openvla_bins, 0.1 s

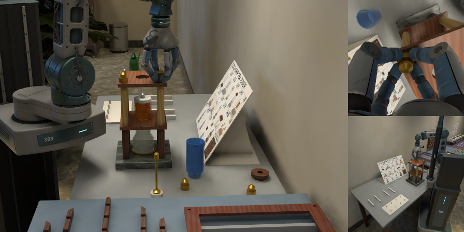R -42 -128 1542, -1 94 35, -45 -32 83, 21, tips 0 -20 156, 20 0 157, 0 20 156, -20 0 157. Base. Camera 1459, 0 -94 -35

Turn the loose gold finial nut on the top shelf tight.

128 128 128 127 167 144 10 128 128 128 128 128 128 128 128 128 128 128 128 128 128 128
